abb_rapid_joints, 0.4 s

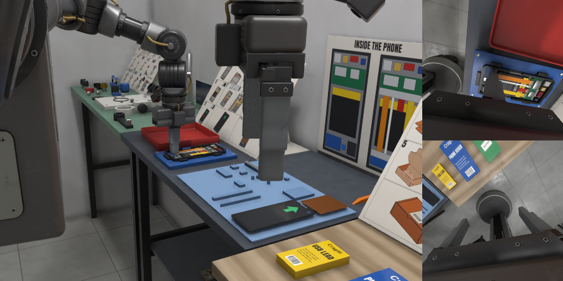R joints 162 5 -147 144 -16 23 -137, 317 -163 1062, 0 0 -100, -31 -95 0, 110. L joints 92 72 -113 92 -69 0 27, 429 564 811, 0 0 -100, 99 12 0, 0. Torso joints 700. Base. Camera 135 -508 1188, 34 89 -30, 94 -35 1
T_ROB_R: MoveAbsJ [161.6,5.2,-146.5,143.8,-15.5,22.8,-136.9], vmax, fine, tool0;
T_ROB_R: g_MoveTo 110.0;
T_ROB_L: MoveAbsJ [92.4,71.7,-113.3,92.0,-68.9,0.0,27.2], vmax, fine, tool0;
T_ROB_L: g_MoveTo 0.0;
Set_torso [699.8];
Set_base [0.0,0.0,0.0];

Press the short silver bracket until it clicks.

T_ROB_R: MoveAbsJ [161.4,4.9,-146.4,143.1,-15.5,23.4,-136.8], vmax, fine, tool0;
T_ROB_L: MoveAbsJ [90.6,70.9,-113.8,90.4,-66.9,0.4,26.5], vmax, fine, tool0;
Set_torso [698.8];
Set_base [0.1,0.0,0.0];
